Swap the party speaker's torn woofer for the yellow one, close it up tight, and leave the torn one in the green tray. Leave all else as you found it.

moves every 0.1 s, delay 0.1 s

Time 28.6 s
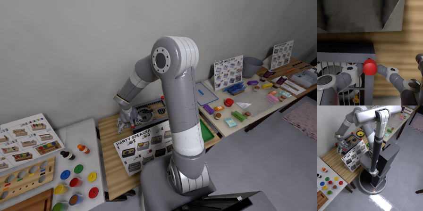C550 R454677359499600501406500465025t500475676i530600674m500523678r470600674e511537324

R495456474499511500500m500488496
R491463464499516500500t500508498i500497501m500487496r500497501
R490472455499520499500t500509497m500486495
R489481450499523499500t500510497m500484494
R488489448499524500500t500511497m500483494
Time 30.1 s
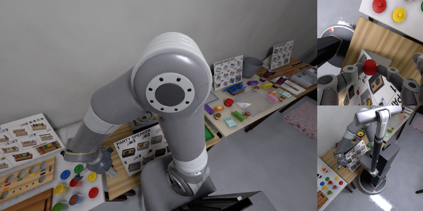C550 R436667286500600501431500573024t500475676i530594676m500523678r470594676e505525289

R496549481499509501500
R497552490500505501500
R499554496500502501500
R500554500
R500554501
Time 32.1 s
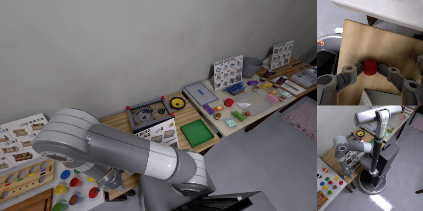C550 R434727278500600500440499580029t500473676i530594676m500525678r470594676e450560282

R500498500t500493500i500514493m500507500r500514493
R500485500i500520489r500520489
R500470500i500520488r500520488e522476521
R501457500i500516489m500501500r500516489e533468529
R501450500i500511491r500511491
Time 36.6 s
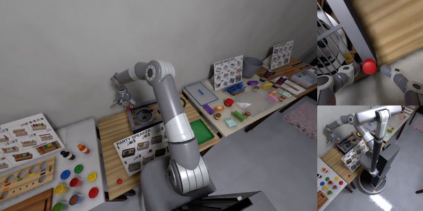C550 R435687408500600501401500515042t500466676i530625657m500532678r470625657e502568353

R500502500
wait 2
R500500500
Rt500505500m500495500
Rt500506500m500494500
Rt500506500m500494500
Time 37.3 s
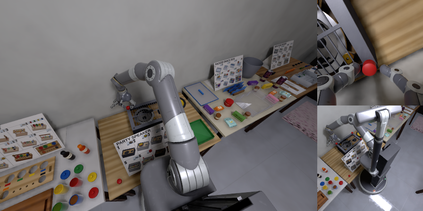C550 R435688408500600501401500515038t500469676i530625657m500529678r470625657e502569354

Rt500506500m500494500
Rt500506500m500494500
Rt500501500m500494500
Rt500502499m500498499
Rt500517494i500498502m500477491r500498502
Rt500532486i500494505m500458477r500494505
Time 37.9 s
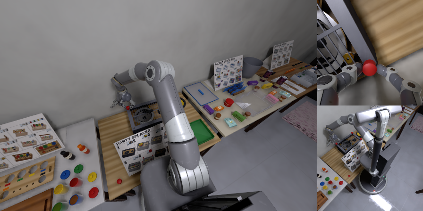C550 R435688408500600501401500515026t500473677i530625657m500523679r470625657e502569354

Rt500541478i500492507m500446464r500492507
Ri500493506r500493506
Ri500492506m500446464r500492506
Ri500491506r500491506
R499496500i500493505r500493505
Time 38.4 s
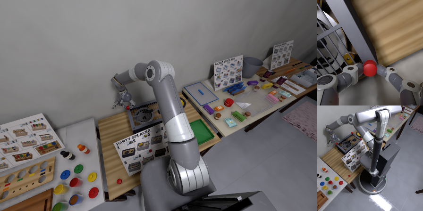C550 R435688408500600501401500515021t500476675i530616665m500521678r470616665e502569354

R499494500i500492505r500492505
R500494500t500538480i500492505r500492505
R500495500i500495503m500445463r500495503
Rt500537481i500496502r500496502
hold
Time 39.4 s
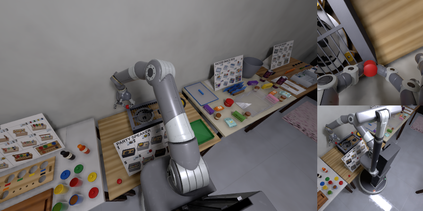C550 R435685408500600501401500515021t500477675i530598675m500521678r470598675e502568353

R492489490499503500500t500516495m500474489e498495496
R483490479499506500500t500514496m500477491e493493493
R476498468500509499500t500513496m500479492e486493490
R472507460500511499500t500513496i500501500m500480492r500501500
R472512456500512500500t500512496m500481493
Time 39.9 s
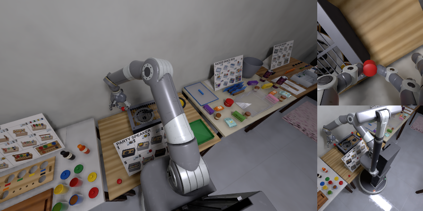C550 R427681397500600500403500526022t500475676i530593677m500521678r470593677e499564350

R475512455500513500500m500482493
R478511454500513500500m500483494
R480511452500512500500t500511497
R484512451500512500500
R487512450500513501500
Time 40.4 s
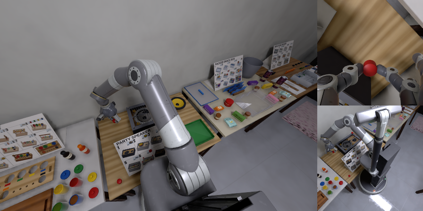C550 R414688371501600500412501548023t500475676i530594677m500521678r470594677e488561342

R490511450500513501500m500484494
R493512449499513500500
R496515449499512500500e486495484
R499518451500512500500e485497484
R502523453500511500500
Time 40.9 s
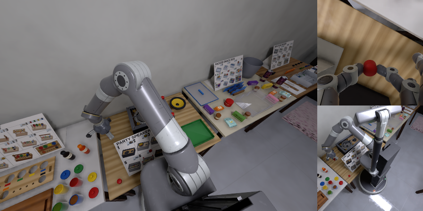C550 R409696344500600500427500568023t500475676i530594677m500522678r470594677e479557332

R504528456500510500500
R504535462500509500500
R505540469500507500500
R504540480499505501500
R503537489
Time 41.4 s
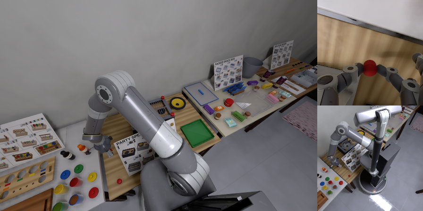C550 R411714323501600500440500580023t500475676i530594677m500522678r470594677e466562324

R502530495500501500500
R501522497
R500512500
hold
hold
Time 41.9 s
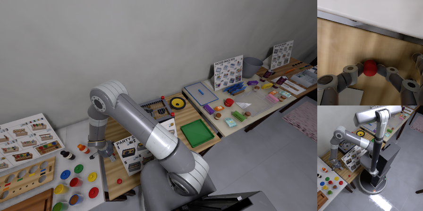C550 R412727321501600500441501581023t500475676i530594677m500522678r470594677e458571323

hold
R500500500t500508498m500488496
R500501500t500503499m500496499
Rt500499500m500501500
Rt500498500m500502500
Rt500497500m500503500
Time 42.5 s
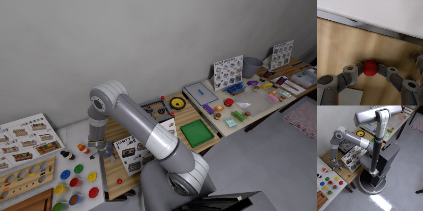C550 R412727321501600500441501581026t500474676i530594677m500523679r470594677e458571323

R500497500t500496500m500503500
R500484500500500501500t500492500i500515492m500508500r500515492
R501469500t500494500i500517491m500506500r500517491
R501456500i500520488r500520488e524471501
R501450500i500516489r500516489
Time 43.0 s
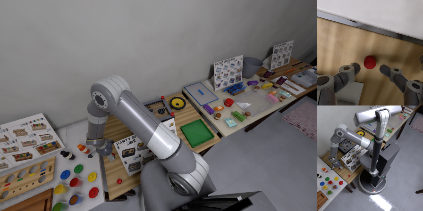C550 R412718321500600500441500581041t500467676i530608670m500531679r470608670e462566322

R500448500i500513490r500513490
R500448499i500508493r500508493
R500447500i500505496r500505496
R501447501
R502448504499499499500
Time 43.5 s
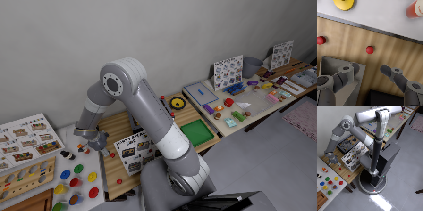C550 R412689321499600500441499581042t500466676i530625657m500531679r470625657e477548318

R505450510499497499500
R509455520500495499500
R514462530500493499500
R518472538499490499500
R522481544499488499500e524497512
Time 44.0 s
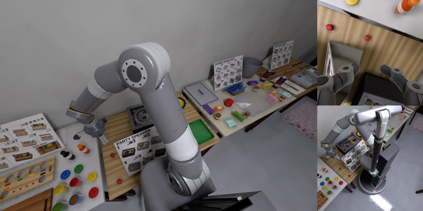C550 R417664331499600501433499575042t500466676i530625657m500531679r470625657e493536314

R524491546500488500500
R526497547500488500500
R527502546500488499500
R527505545500488499500
R528507544500487500500
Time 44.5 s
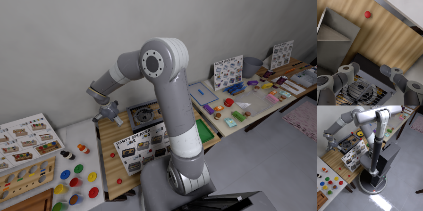C550 R431661356500600500418500557042t500466676i530625657m500531679r470625657e504536321

R530508543500487500500
R531508543501488500500
R531508542501488500500
R532508541501487500500
R533508541500487499500
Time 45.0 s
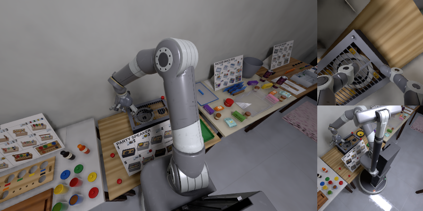C550 R448666379499600500406499535042t500466676i530625657m500531679r470625657e513540330

R533508540500488499500e519512519
R534509539501488500500
R536508538501487500500
R537508537501487500500
R537508537501488500500
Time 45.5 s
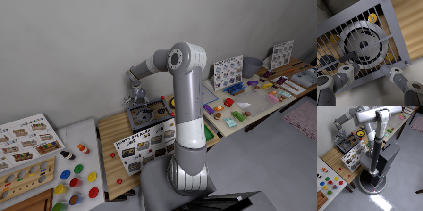C550 R467670401500600500401500510042t500466676i530625657m500531679r470625657e523547340

R538508536500488500500
R538508534500488500500
R539509534501488500500
R540508533501488500500
R540508532501488500500
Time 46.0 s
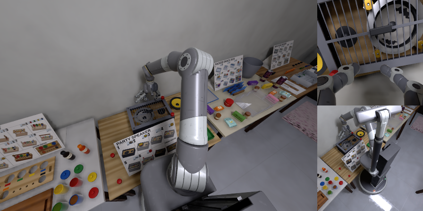C550 R488675420499600500401499486042t500466676i530625657m500531679r470625657e534555348

R540508530500488499500e520519512
R538508528500489499500
R533507524501491500500
R527505519501492500500
R515502510
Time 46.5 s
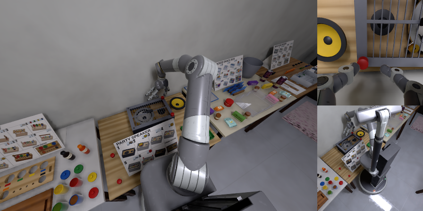C550 R509679435499600500406499466042t500466676i530625657m500531679r470625657e544565354

R504501503
hold
hold
R499508500
R498516501500499499500
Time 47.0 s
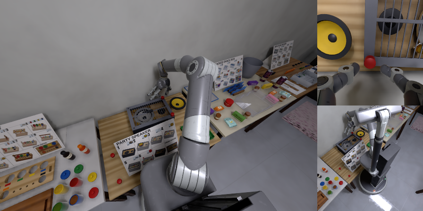C550 R511680437499600500407500464042t500466676i530625657m500531679r470625657e545567355

R498518501
R499514500
R501508499
R501504500
R500502500
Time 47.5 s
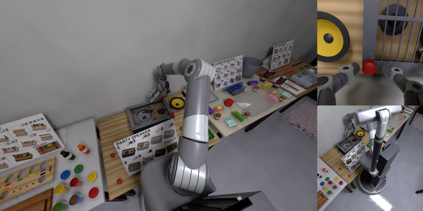C550 R511687437500600500407500463042t500466676i530625657m500531679r470625657e544571357

hold
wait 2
Rt500506499m500494499
hold
Rt500506500m500494500
Rt500505500m500495500
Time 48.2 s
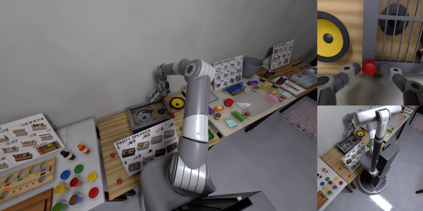C550 R511688437500600500407500463035t500469676i530625657m500528678r470625657e545571357

Rt500505500m500495500
Rt500500499m500495500
Rt500501500m500499500
Rt500516494i500498502m500478491r500498502
Rt500531487i500495505m500459478r500495505
Rt500540479i500491507m500447464r500491507
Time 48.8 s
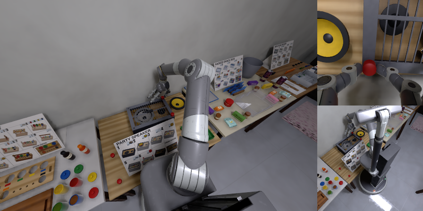C550 R511688437500600500407500463024t500474676i530624658m500521678r470624658e545571357

Rt500538480i500492507r500492507
Rt500538480i500492506m500447465r500492506
R499498500i500492506r500492506
R499496500i500492505r500492505
R499494500i500492505r500492505
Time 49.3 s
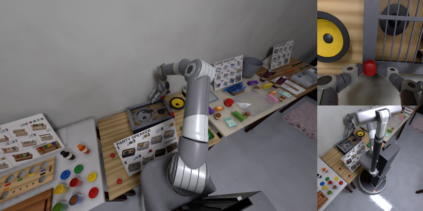C550 R511688437500600500407500463023t500475675i530611668m500521677r470611668e545571357

R499492500
R500496499t500537481i500494504r500494504
R500499500
hold
Ri500500499r500500499
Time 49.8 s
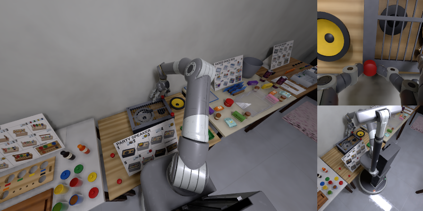C550 R511686437500600500407500463022t500476675i530602674m500521677r470602674e544570357

hold
R500499500t500533484i500499500m500452471r500499500
R500497500t500528488i500494503m500458477r500494503
R500494500t500523491i500492504m500465483r500492504
R500492500t500517494m500473488
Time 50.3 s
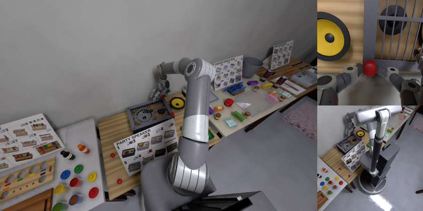C550 R511685437500600500407500463023t500475675i530598675m500521677r470598675e544570357

R502489506t500515496i500497501m500477491r500497501
R505484517t500513496m500479492
R507489530500501500500t500512496m500481493
R509501541t500512496m500482493
R509518541m500483494
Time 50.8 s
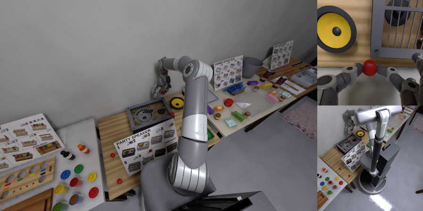C550 R513679447500600500407500464024t500474676i530593677m500522678r470593677e543572359

R508535531t500511497m500484494
R505546519i500501499r500501499
R503550511t500510497
R501551506m500485495
R500552503
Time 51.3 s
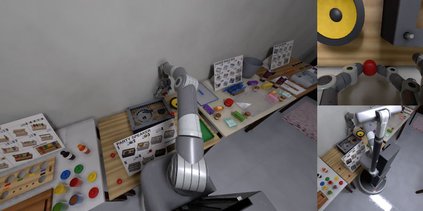C550 R516700459500600499407500464025t500474676i530594676m500522678r470594676e537597368

R500549501e500534505
R500543500
R500536500
R499527500
R499517500
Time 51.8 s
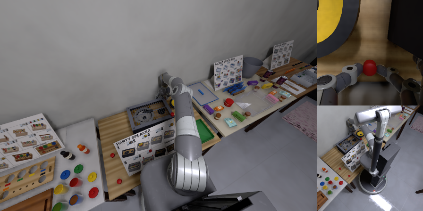C550 R516724460500600500407500464025t500474676i530594676m500522678r470594676e535615371

R500507500
hold
hold
R500501500t500507498m500489496
Rt500502499m500496499
R500501500t500499500m500501500
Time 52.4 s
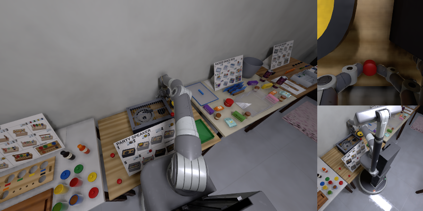C550 R516727460500600500407500464025t500474676i530594676m500522678r470594676e534618371

Rt500498500m500502500
Rt500497500m500503500
R500498500t500496500m500504500
R500485500t500493500i500514493m500507500r500514493
R500469500t500496500i500520489r500520489
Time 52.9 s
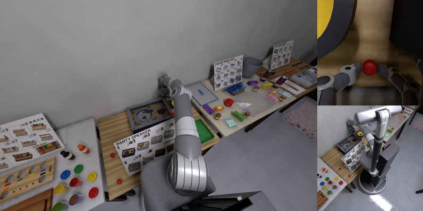C550 R516726460500600500407500464034t500470676i530595676m500527678r470595676e534618371

R500457500
R500452499i500515490r500515490
R501449497499501501500i500512491r500512491
R501449495499503501500i500509493r500509493
R502451489499507500500
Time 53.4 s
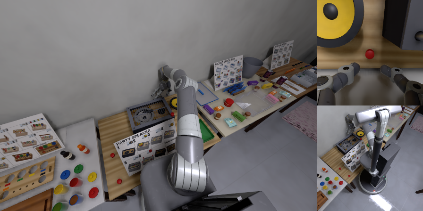C550 R517701459500600501406500465042t500467676i530621660m500532678r470621660e537600369

R503454481499512500500i500502498r500502498e514456485
R506460471499518500500
R508467463499524500500
R508477457499527500500i500501499
R509485454499529500500
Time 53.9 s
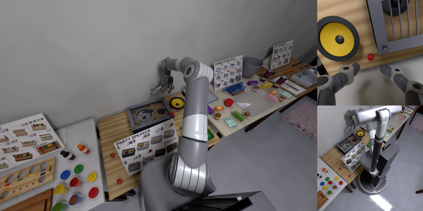C550 R519680445500600501400500497042t500467676i530624657m500532678r470624657e544574359

R510492454499529501500
R510496454499529501500
R509500454499529500500
R508501454499529500500
R509501455499529501500
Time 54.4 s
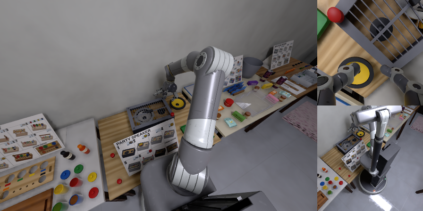C550 R524677419500600501414500551042t500467676i530625657m500532678r470624657e548552343

R510502455499529501500
R509502455499529500500e497480475
R507502457499527500500
R507505463499523500500
R506507472499518500500
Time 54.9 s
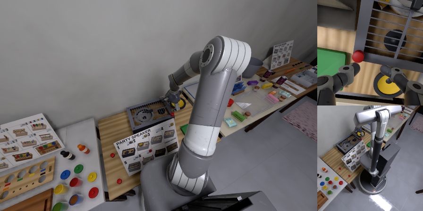C550 R529678395500600501452499588042t500467676i530625657m500532678r470624657e546539328

R503505485499510500500
hold
hold
R500500500
R500502500
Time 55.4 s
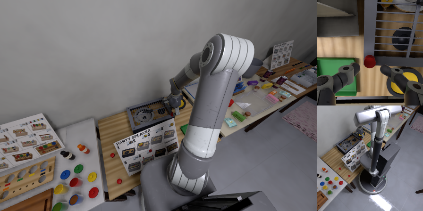C550 R530680389500600501464499593042t500467676i530625657m500532678r470624657e544537325

R501509500499499501500
R501516501
R501517501
R500514500
R500508500
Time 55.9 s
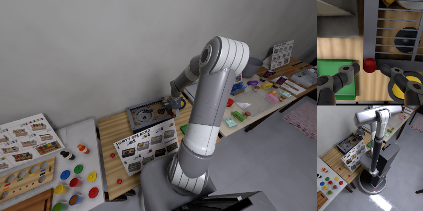C550 R530686390499600499463500593042t500467676i530625657m500532678r470624657e545540329

R500505500
hold
hold
hold
Rt500505500m500495500
hold
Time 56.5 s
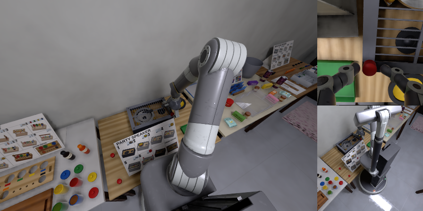C550 R530688390499600500463500593042t500467676i530625657m500532678r470624657e545541331

Rt500505500m500495500
Rt500505500m500495500
Rt500505500m500495500
Rt500501500m500495500
Rm500495500
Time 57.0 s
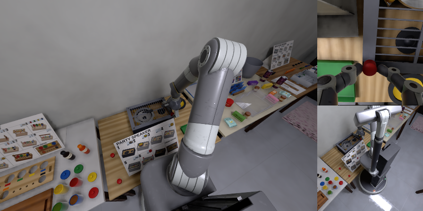C550 R530688390499600500463500593028t500473676i530625657m500524678r470624657e545541331

Rt500515495i500497503m500479492r500497502
Rt500530487i500493506m500460478r500493506
Rt500540479m500447464r500492506
Ri500492506r500492506
Rt500537481i500492506m500449468r500492506
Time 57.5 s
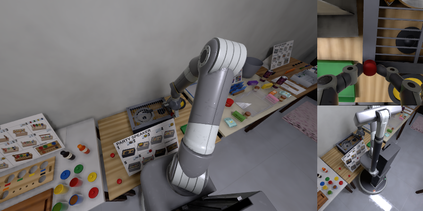C550 R530688390499600500463500593022t500475675i530618662m500521677r470617663e545541331

R499498500t500532485i500492506m500455474r500492505
R499496500t500527489i500492505m500462481r500492505
R500494500t500523491i500492505m500468485r500492505
R500493500t500526489i500492505m500462481r500492505
R500497500t500521492i500492505m500469485r500492505
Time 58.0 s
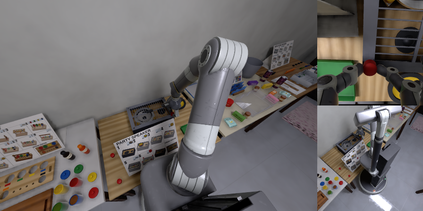C550 R530686390499600500463500593023t500475675i530606671m500522678r470605671e545540330

Rt500519493i500492504m500473488r500491504
Ri500496502r500493503
Ri500498501r500495502
Ri500498501m500472488
R500499500t500515495m500478491
R500497500t500512496m500482493
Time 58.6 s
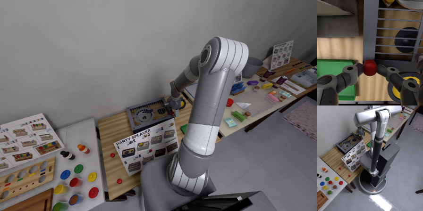C550 R530686390499600500463500593023t500475675i530598675m500522678r470594676e545540329

R500494500t500510498m500485495
R500492499t500508498m500487496
R498484499t500507498m500489496
R495470498500500499500t500507498m500490497
R487462493t500506498
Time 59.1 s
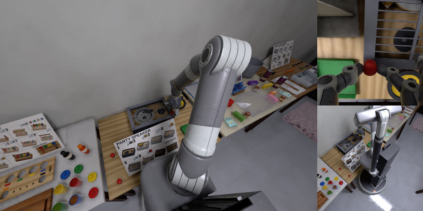C550 R530682389499600500463500593025t500475676i530596676m500523678r470594676e545538326

R476462487r500501500
R466468483t500507498m500488496
R459477479t500508498m500487496
R456485475t500509497m500486495
R456490474t500510497m500485495r500499500
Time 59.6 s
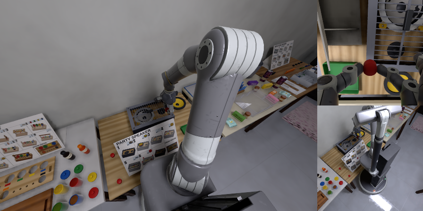C550 R515664382500600500463500593025t500474676i530596676m500523678r470595676e536529311

R456493472t500509497m500487495
R457494471m500485495
R457494470m500487496
R458494469m500486495
R458494468t500510497m500484494
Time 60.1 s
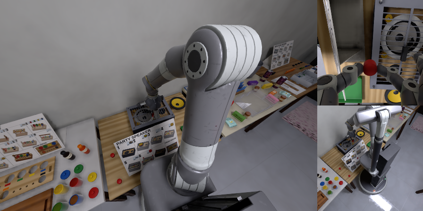C550 R491659367501600500463500593025t500475676i530596676m500523678r470594676e527525302

R460494467
R460494466t500509497m500486495
R461494466t500510497m500484494
R463494464t500509497m500486495
R464494463t500510497m500484494
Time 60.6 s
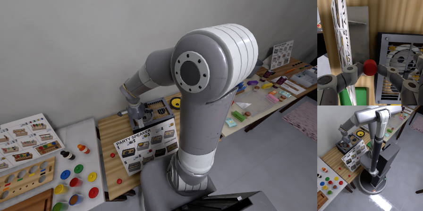C550 R470656350501600500464500593025t500475676i530596676m500522678r470594676e521523294

R464494462
R465495462e495500498
R466496461
R467496460
R468499458
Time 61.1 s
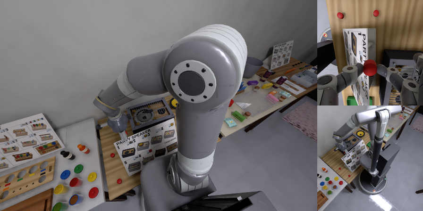C550 R449653327501600500464500593025t500475676i530596676m500522678r470594676e517523291

R469503458
R471509459
R472515459
R476524462
R480533467
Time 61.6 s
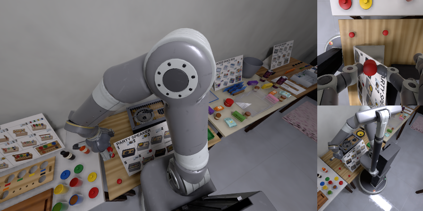C550 R432656305501600500464500593025t500475676i530596676m500522678r470594676e508526297

R486541476
R492547486
R497551494e464522518
R500552499e464524516
R501552501e464525511
